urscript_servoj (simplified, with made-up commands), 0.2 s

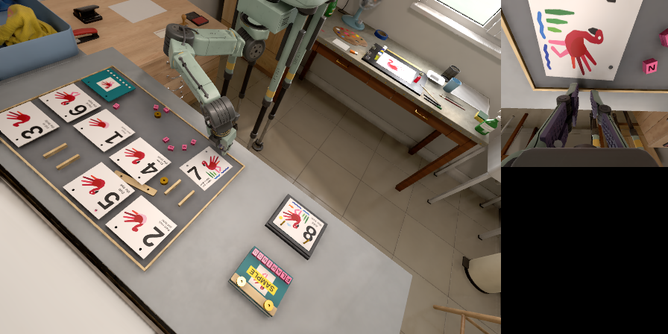R joints 20 101 -87 86 118 -101 68, 663 229 830, -32 0 -95, 1 -100 0, 20. Torso joints 548. Base. Camera 1180 486 1554, -58 -14 -80, -56 79 26
servoj([0.3490, 1.7578, -1.5216, 1.5088, 2.0588, -1.7544, 1.1947])
rq_move(213)
set_torso([0.548])
set_base([0.000, 0.000, 0.0000])

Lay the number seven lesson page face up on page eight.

servoj([0.3457, 1.7274, -1.5315, 1.4954, 2.0790, -1.7648, 1.2045])
